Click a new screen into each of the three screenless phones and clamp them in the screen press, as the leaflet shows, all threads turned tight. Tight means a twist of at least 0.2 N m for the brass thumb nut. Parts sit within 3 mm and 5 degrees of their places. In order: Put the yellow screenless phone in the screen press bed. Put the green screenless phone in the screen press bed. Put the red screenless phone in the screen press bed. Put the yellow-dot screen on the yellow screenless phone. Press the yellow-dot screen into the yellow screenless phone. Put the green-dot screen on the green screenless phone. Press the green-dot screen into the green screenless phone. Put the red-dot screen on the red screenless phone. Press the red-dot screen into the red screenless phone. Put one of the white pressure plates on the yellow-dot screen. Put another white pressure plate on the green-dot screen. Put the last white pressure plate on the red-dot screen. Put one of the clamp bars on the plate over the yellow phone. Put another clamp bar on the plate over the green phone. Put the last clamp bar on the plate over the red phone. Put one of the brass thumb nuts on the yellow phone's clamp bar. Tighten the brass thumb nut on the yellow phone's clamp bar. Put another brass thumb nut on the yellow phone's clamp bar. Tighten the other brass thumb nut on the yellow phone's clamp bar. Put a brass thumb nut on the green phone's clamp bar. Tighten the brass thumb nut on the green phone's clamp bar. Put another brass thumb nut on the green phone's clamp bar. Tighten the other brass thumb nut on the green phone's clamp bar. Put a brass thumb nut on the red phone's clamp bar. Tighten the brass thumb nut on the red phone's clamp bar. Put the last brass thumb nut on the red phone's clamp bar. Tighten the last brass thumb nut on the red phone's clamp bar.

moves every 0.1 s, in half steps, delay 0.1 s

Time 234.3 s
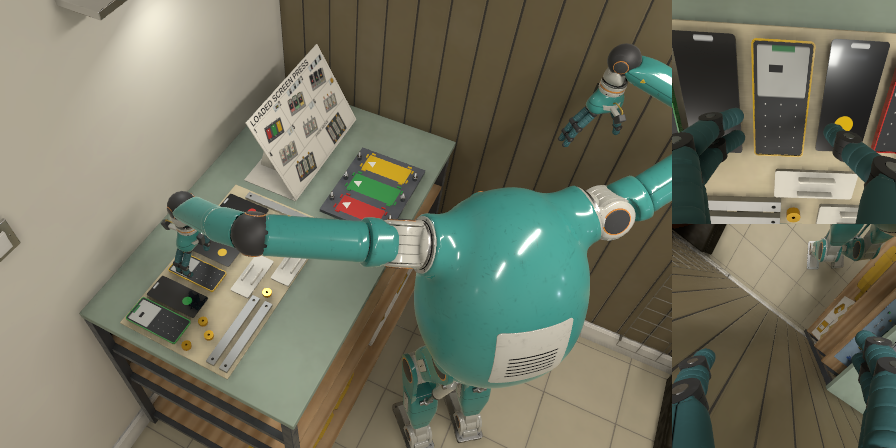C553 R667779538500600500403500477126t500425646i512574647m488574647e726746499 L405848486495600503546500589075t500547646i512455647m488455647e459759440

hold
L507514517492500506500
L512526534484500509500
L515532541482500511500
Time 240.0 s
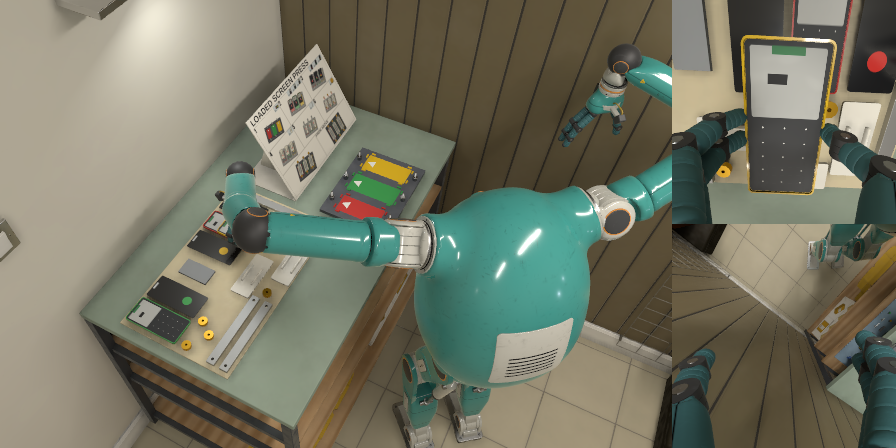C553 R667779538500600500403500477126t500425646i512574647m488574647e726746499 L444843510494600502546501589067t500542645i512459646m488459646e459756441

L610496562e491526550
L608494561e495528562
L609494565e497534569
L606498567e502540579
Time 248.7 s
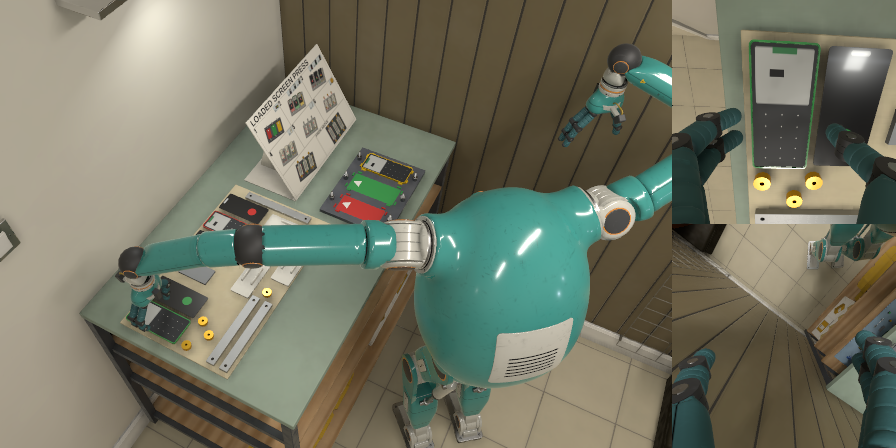C553 R668779538500600500403500477126t500425646i512574647m488574647e726746499 L383850447494600504547499588079t500549645i512453646m488453646e457768439

L507508511490498503500
L514516520482498509500
L519516526481500512500
L517516525482500511500
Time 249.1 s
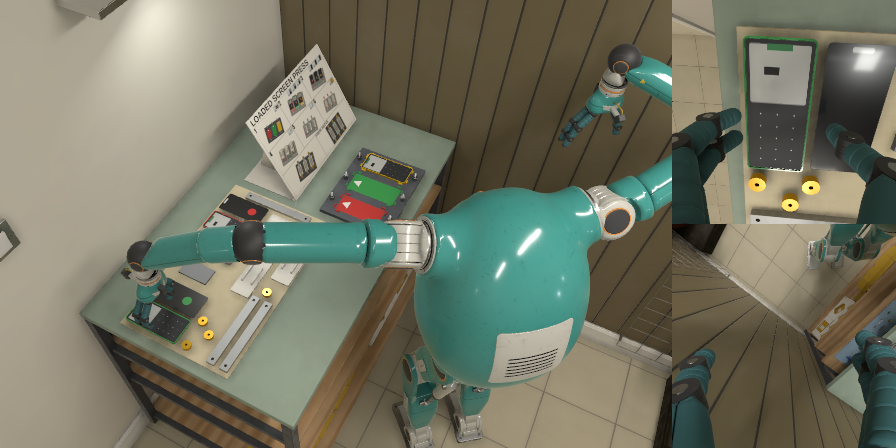C553 R667779538500600500403500477126t500425646i512574647m488574647e726746499 L386853450489599494546511588079t500549645i512453646m488453646e458763439

L509524516489498507500
L504530506
L503522503
L504508508
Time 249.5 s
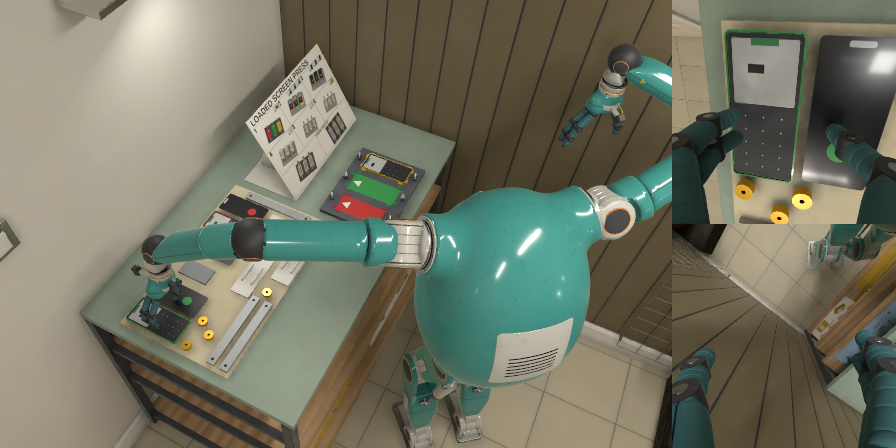C553 R667779538500600500403500477126t500425646i512574647m488574647e726746499 L387858452486598489544516588078t500548645i512453646m488453646e458764440

L507502515
L512500521
L507486515t500502500
L501474503
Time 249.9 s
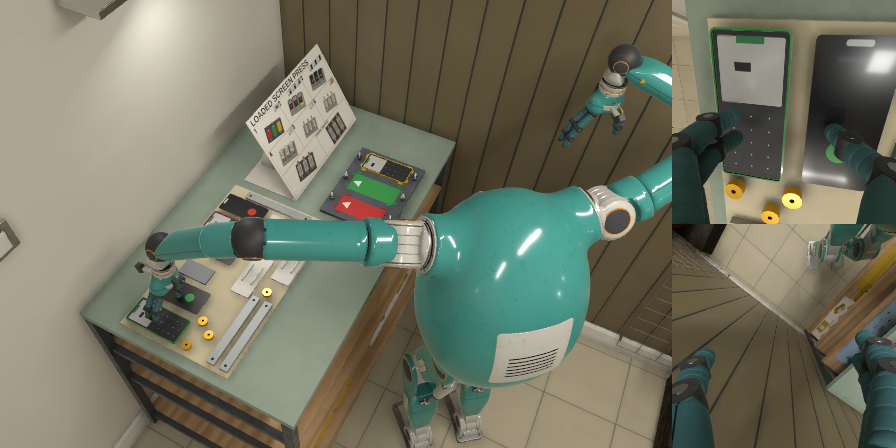C553 R667779538500600500403500477126t500425646i512574647m488574647e726746499 L389857456486598489544516588078t500548645i512453646m488453646e458763440

L490480480506502496500t500501500
L479494463514502490500
L475500455518500489500
L477500458518500491500
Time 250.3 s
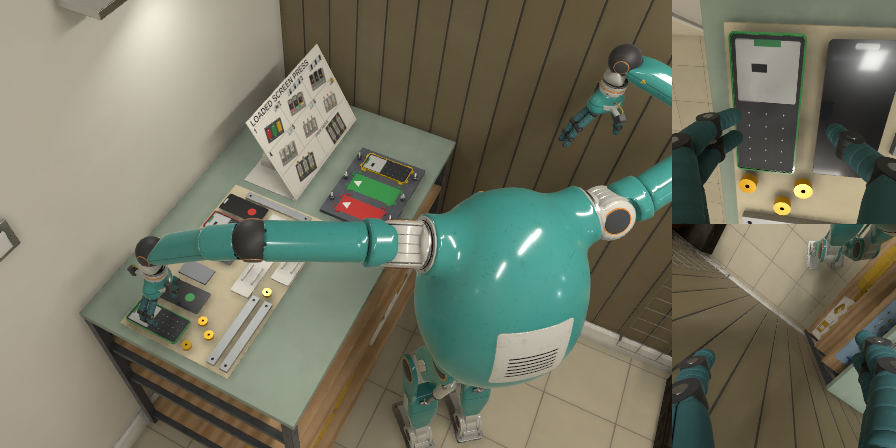C553 R667779538500600500403500477126t500425646i512574647m488574647e726746499 L385854449491600498546506589079t500549645i512453646m488453646e458765439

L483498475512502496500
hold
L500500500
hold
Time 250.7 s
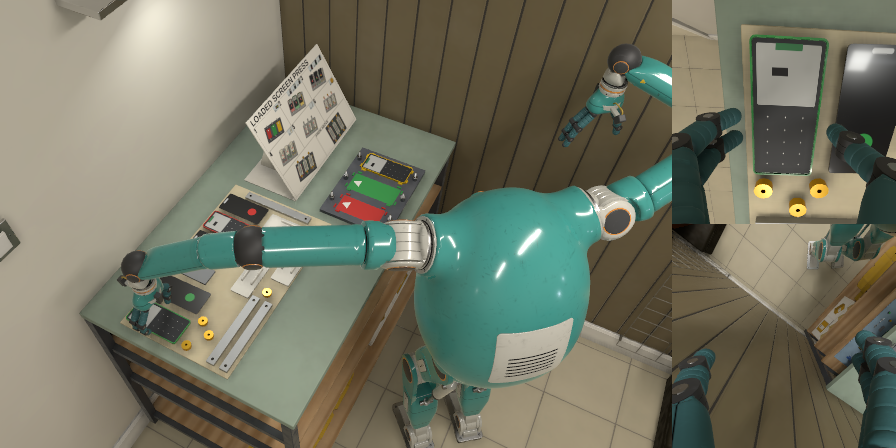C553 R668779538500600500403500477126t500425646i512574647m488574647e726746499 L384854446493600503547501588079t500549645i512453646m488453646e457770439

L500502500
L500512500
L502520501
L502520501
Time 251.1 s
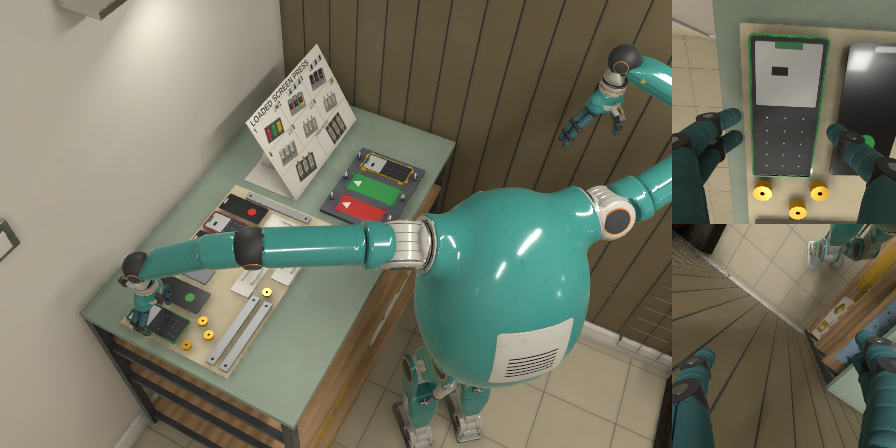C553 R667779538500600500403500477126t500425646i512574647m488574647e726746499 L384856446493600503547501588079t500549645i512453646m488453646e457771440

L500514500
L500516500
L500518500
L500516500
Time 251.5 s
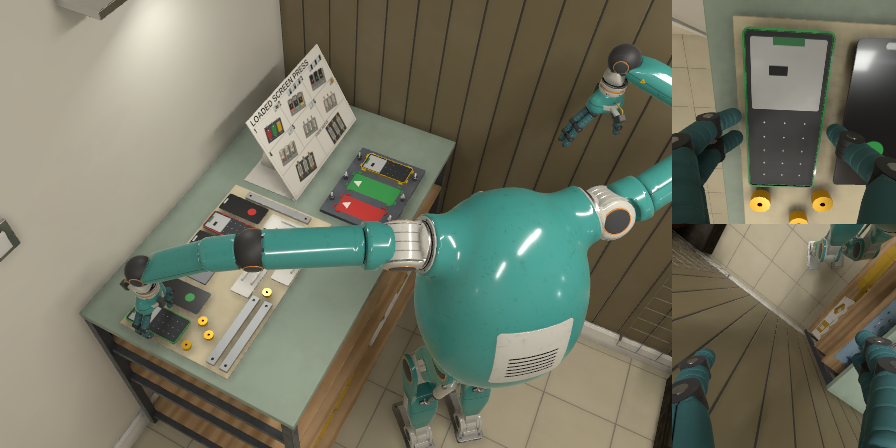C553 R668779538500600500403500477126t500425646i512574647m488574647e726746499 L384860446493600503547501588079t500549645i512453646m488453646e457774440

L500510500
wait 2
L500500500
hold
Lt500495500i500504500m500504500
Li500505500m500505500
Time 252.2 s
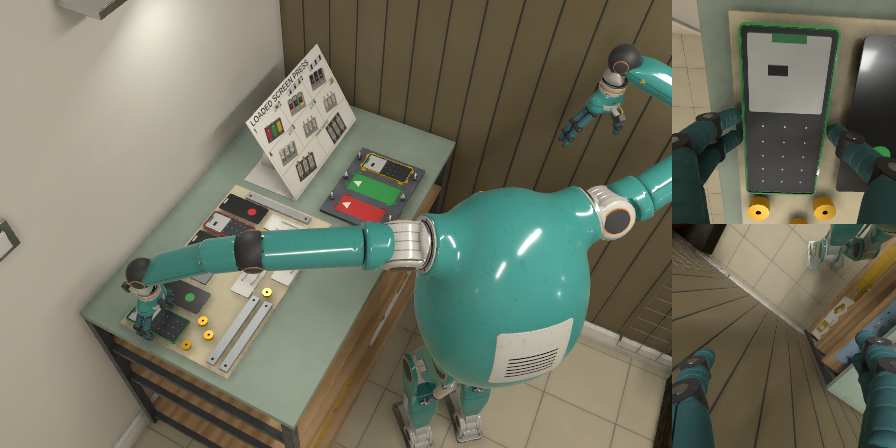C553 R667779538500600500403500477126t500425646i512574647m488574647e726746499 L384861446493600503547501588078t500548645i512453646m488453646e457775440

Lt500495500i500505500m500505500
Lt500501500i500501500m500501500
Lt500495500i500505500m500505500
Lt500488499i500510499m500510499
Lt500482498i500513499m500513499
hold
Lt500481498i500515499m500515499
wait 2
L500472500
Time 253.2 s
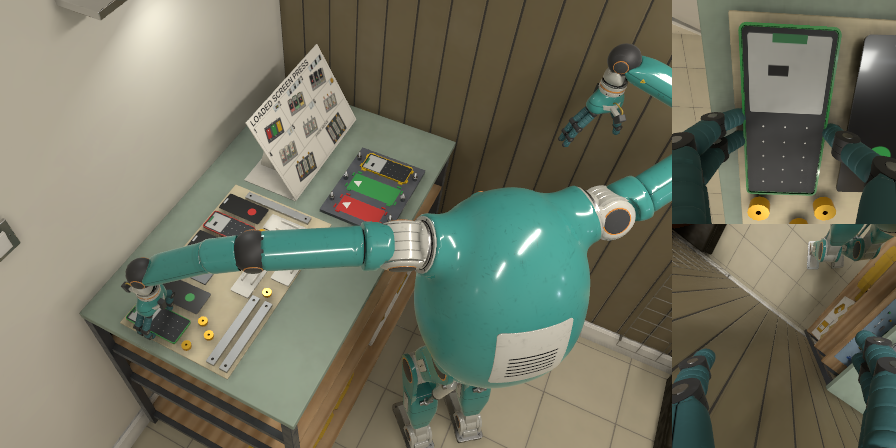C553 R667779538500600500403500477126t500425646i512574647m488574647e726746499 L384861446493600503547501588071t500545645i512457646m488457646e457775440

L501442503
L514418513
L536414530
L562440553
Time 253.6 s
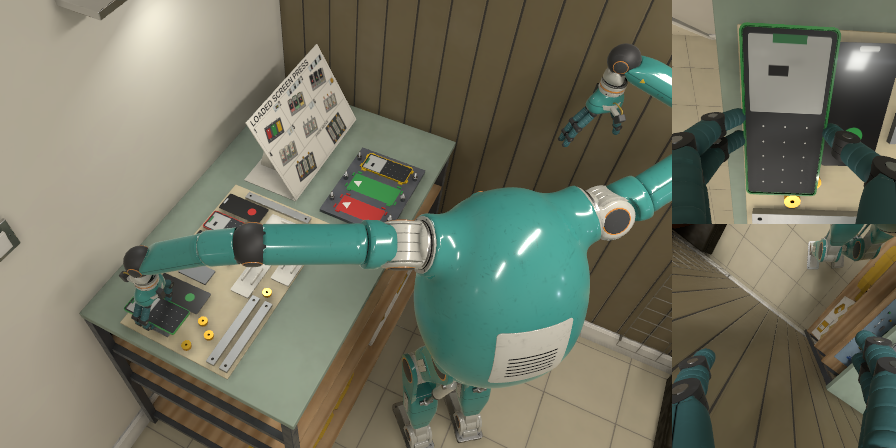C553 R667779538500600500403500477126t500425646i512574647m488574647e726746499 L387846449493600503546501589071t500545645i512457647m488457646e459759436

L583476571
L594494582
L596494584
L598496585
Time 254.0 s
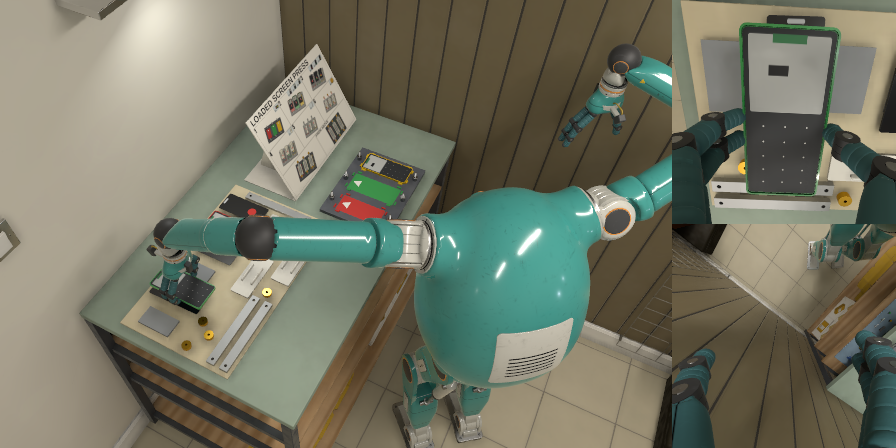C553 R667779538500600500403500477126t500425646i512574647m488574647e726746499 L406843466492600503546501589071t500545645i512457647m488457647e464747429

L600496584
L599496581498500499500e501498498
L597496580
L596496584
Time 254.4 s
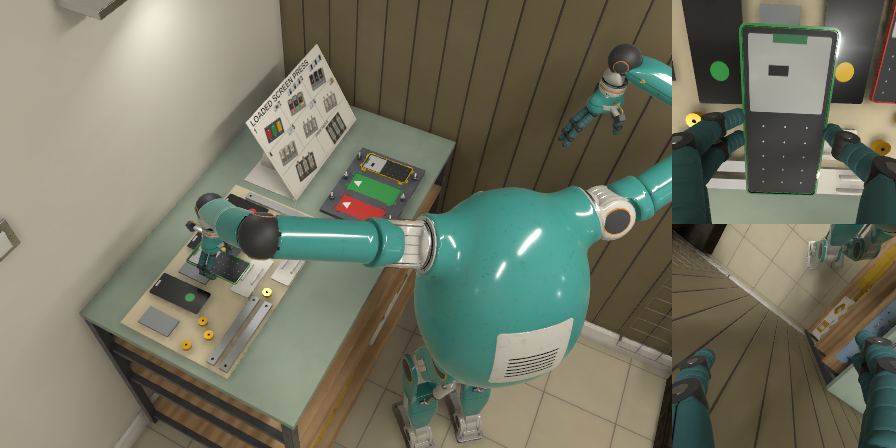C553 R667779538500600500403500477126t500425646i512574647m488574647e726746499 L428843485493600503547501588071t500545645i512457647m488457647e465745429

L596498582
L598498585
L596496584
L596496582
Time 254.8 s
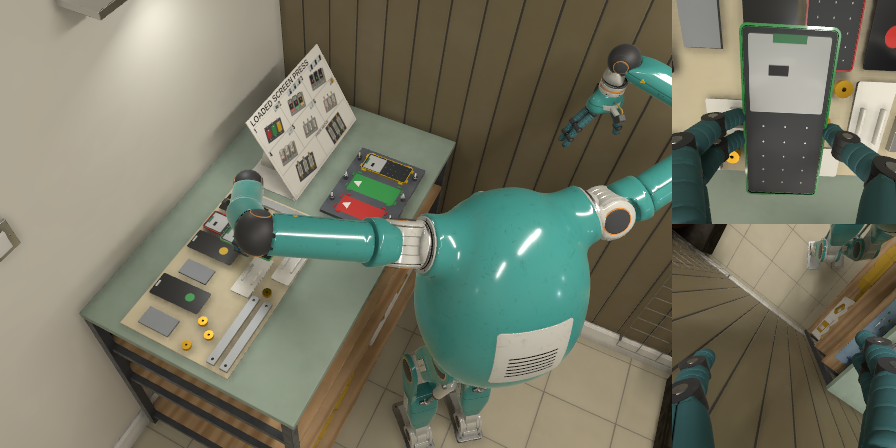C553 R667779538500600500403500477126t500425646i512574647m488574647e726746499 L449842504493600503546501589071t500545645i512457647m488457647e461751436

L596496582
L596496584502500501500
L596498584e492544584
L596498582e498546590
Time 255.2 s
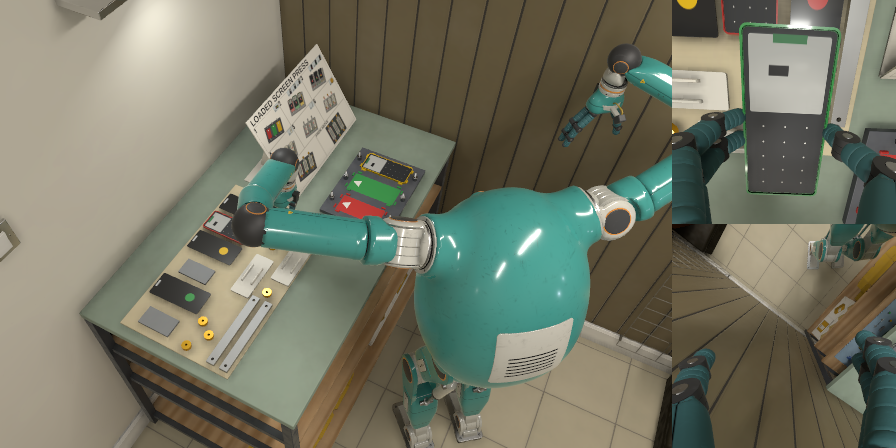C553 R667779538500600500403500477126t500425646i512574647m488574647e726746499 L470842522493600503546501589071t500545645i512457647m488457647e458761451

L596496582e506548597
L596496582e516546605
L598498585e527542611
L598496585e538536609
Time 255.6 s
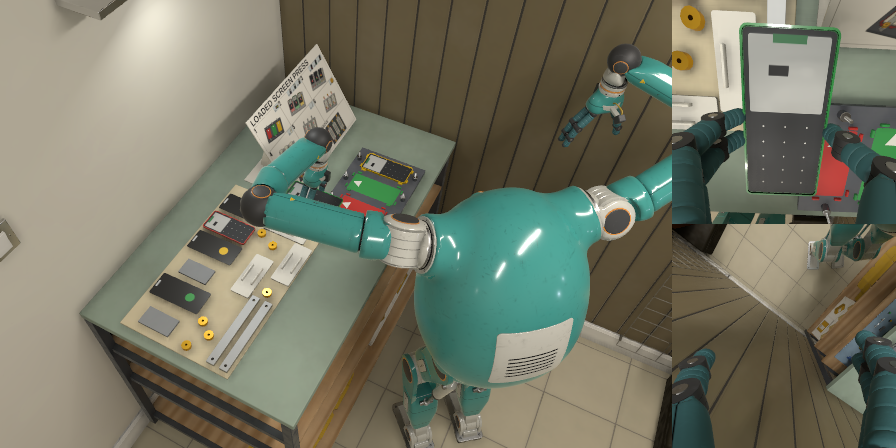C553 R667779538500600500403500477126t500425646i512574647m488574647e726746500 L491841541493600503546501589071t500545645i512457647m488457647e461771474

L596496582e547532608
L593502579e554528601
L588512575e561526593
L576510567
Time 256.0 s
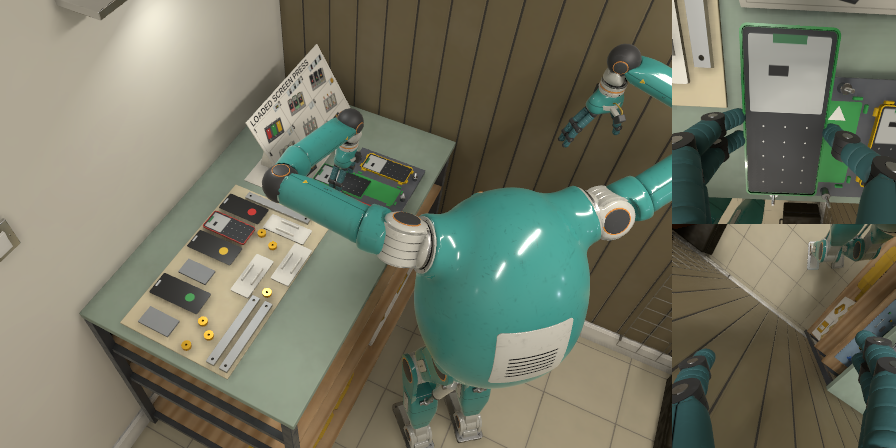C553 R667779538500600500403500477126t500425646i512574647m488574647e726746499 L511842559493600502546501589071t500545645i512457647m488457647e473778496

L566516555
L549522541
L538518532
L519510517
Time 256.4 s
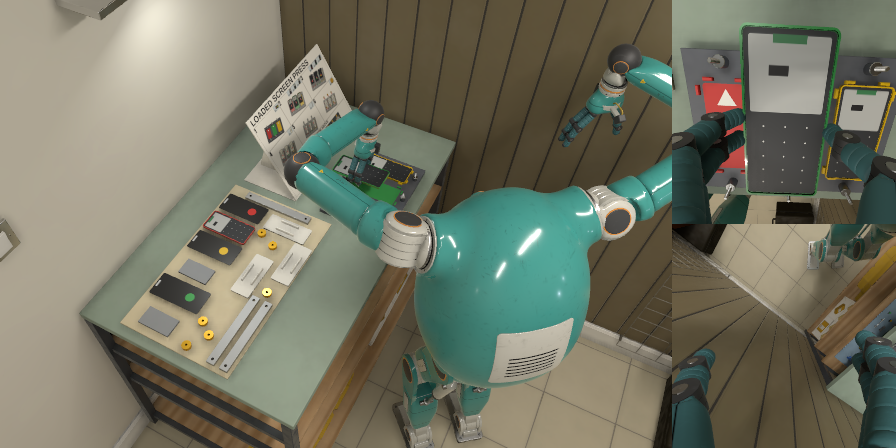C553 R667779538500600500403500477126t500425646i512574647m488574647e726746499 L523846569493600502546501589071t500545645i512457647m488457647e483781507

L506502506
hold
hold
L516510491
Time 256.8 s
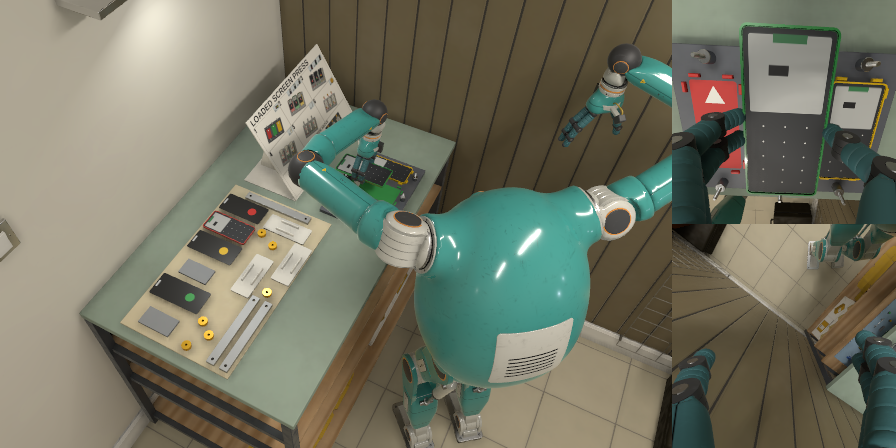C553 R667779538500600500403500477126t500425646i512574647m488574647e726746499 L523846569493600503546500589071t500545645i512457647m488457647e484782508

L532520481
L538522475
L533522478502498501500
L522532486
